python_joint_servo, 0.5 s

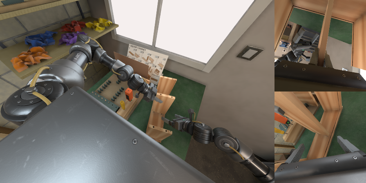R joints 41 36 -75 118 -35 -33 87, 412 -30 140, 27 68 -68, 72 -61 -32, 110. L joints 79 46 -116 124 -7 -14 -111, 440 77 237, 24 -79 -57, 96 29 0, 15. Torso joints 876. Base. Head 34 55. Camera 110 40 761, 47 32 -82, 56 -83 0
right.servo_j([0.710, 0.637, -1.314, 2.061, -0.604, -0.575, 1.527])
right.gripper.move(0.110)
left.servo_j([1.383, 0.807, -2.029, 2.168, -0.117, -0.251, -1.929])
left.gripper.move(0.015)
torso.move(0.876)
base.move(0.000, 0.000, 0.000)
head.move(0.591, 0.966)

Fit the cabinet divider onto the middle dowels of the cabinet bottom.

right.servo_j([0.708, 0.636, -1.315, 2.060, -0.601, -0.574, 1.523])
left.servo_j([1.367, 0.801, -2.038, 2.159, -0.104, -0.253, -1.941])
left.gripper.move(0.000)
torso.move(0.877)
